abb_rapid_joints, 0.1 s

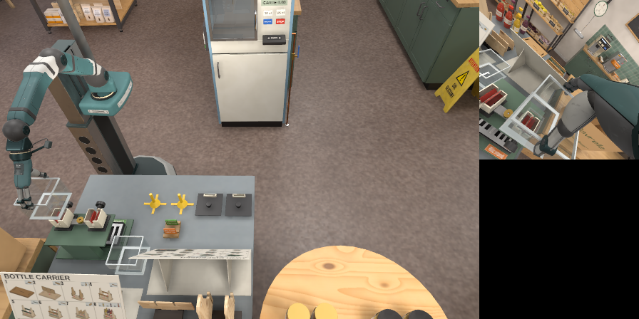R joints 85 38 64 40 0, 134 -703 1138, 0 1 -100, 8 -100 -1, 96, tips 15 -20 119, 21 112 120, 4 111 123. Torso joints 664. Base. Camera 990 -1264 2067, -11 64 -76, 99 12 -5
MoveAbsJ [85.2,38.4,64.5,40.4,0.4], vmax, fine, tool0;
g_MoveTo 96.0;
Set_thumb [15.4,-19.7,119.1];
Set_index [21.2,111.9,119.8];
Set_middle [4.4,111.3,123.0];
Set_torso [663.9];
Set_base [0.0,0.0,0.0];

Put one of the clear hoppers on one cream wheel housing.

MoveAbsJ [85.2,38.5,65.4,39.4,0.4], vmax, fine, tool0;
Set_thumb [14.9,-6.2,123.2];
Set_index [20.9,101.6,123.1];
Set_middle [4.3,101.6,124.7];
